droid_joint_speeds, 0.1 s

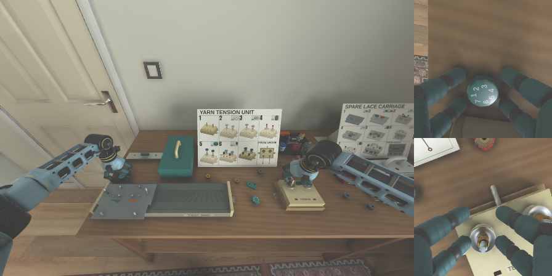R joints 49 75 -58 112 -117 76 -33, 482 -368 84, 28 -11 -95, -34 -94 0, 26, tips 19 -21 131, 19 21 131, -19 21 131, -19 -21 131. L joints 58 54 -64 67 -106 82 -70, 535 416 17, 0 0 -100, 17 -99 0, 36, tips 19 26 131, 19 -26 131, -19 -26 131, -19 26 131. Torso joints 681. Base. Head 0 40. Camera 139 0 596, 76 0 -65, 0 -100 0

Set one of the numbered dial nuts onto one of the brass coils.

[0.19, 0.07, 0.15, 0.11, 0.21, 0.28, -0.05, 0.68, 0.000, -0.025, 0.000, 0.000, 0.024, 0.000, 0.000, 0.024, 0.000, 0.000, -0.024, 0.000, 0.00, 0.01, 0.00, 0.01, 0.00, 0.00, 0.00, 0.76, 0.000, -0.025, 0.000, 0.000, 0.025, 0.000, 0.000, 0.026, 0.000, 0.000, -0.026, 0.000, 0.000, 0.000, 0.000, 0.00, 0.00, 0.00]
